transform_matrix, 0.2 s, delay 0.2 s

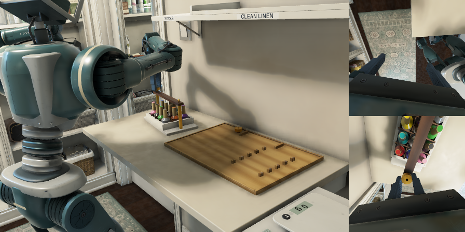R 562 -5 144, 0 0 -100, -100 1 0, 26. L 290 282 231, 0 0 -100, -64 -77 0, 110. Base. Camera -594 -876 483, 78 53 -32, 54 -84 -8
right matrix: -0.009 -1.000 0.002 0.562 -1.000 0.009 0.003 -0.005 -0.003 -0.002 -1.000 0.144; gripper: 0.026
left matrix: 0.772 -0.636 0.000 0.290 -0.636 -0.772 0.001 0.282 0.000 -0.001 -1.000 0.231; gripper: 0.110
base: 0.000 0.000 0.000

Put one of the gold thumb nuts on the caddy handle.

right matrix: -0.434 -0.901 0.002 0.563 -0.901 0.434 0.002 -0.005 -0.003 -0.001 -1.000 0.144; gripper: 0.037
left matrix: 0.772 -0.636 0.001 0.290 -0.636 -0.772 0.001 0.282 0.000 -0.001 -1.000 0.231
